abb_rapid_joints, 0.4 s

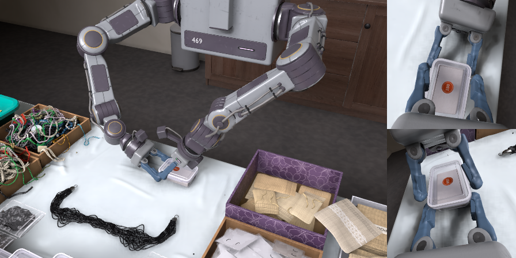R joints 78 31 44 82 -19 -30 68, 383 -44 16, 0 90 -44, 100 0 0, 59. L joints 92 16 52 90 18 -12 78, 383 -19 37, -1 -59 -81, -100 2 0, 72. Torso joints 413. Base. Camera 1078 405 714, -74 -38 -56, -45 89 -1
T_ROB_R: MoveAbsJ [78.0,31.3,44.1,82.2,-19.2,-30.0,67.9], vmax, fine, tool0;
T_ROB_R: g_MoveTo 59.5;
T_ROB_L: MoveAbsJ [92.5,15.6,52.3,90.1,17.9,-11.6,77.7], vmax, fine, tool0;
T_ROB_L: g_MoveTo 72.0;
Set_torso [413.1];
Set_base [0.0,0.0,0.0];

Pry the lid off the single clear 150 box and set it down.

T_ROB_R: g_MoveTo 49.7;
T_ROB_L: g_MoveTo 59.0;
Set_base [-0.1,0.0,0.0];
